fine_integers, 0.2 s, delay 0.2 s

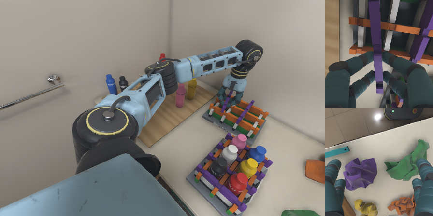R 379 -285 1163, 0 0 -100, 0 100 0, 112, tips 19 -66 131, 19 66 131, -19 66 131, -19 -66 131. L 568 360 1016, -1 -1 -100, 44 -90 0, 5, tips 18 9 130, 19 -12 131, -19 -10 131, -19 11 130. Base. Head 62 45. Camera 92 72 1454, 33 62 -71, 88 -47 0
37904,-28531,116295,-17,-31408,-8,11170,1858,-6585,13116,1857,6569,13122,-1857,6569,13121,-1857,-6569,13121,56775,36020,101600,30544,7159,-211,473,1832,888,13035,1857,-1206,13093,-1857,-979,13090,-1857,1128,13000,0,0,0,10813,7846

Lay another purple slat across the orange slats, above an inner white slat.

37895,-28563,116290,-18,-31396,-24,11170,1858,-6583,13116,1857,6567,13123,-1857,6567,13123,-1857,-6567,13123,60143,35122,99978,31024,5144,31,0,1790,-2027,11129,1857,3092,9531,-1857,3209,9533,-1857,-2872,9800,-10,18,0,10806,7845
